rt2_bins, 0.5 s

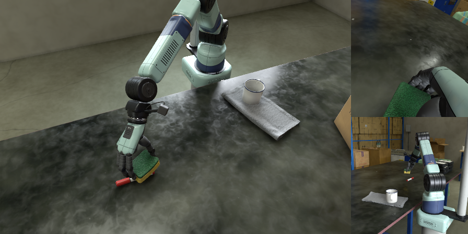R 547 -524 112, 30 17 -94, 51 -86 0, 79, tips 16 -2 124, 21 93 125, 4 92 125, -13 90 122, -27 86 110. Camera 1011 -604 803, -64 27 -72, 38 92 0

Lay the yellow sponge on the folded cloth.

0 116 219 128 128 127 177 85 128 128 128 128 128 128 128 128 128 128 128 128 128 128 128
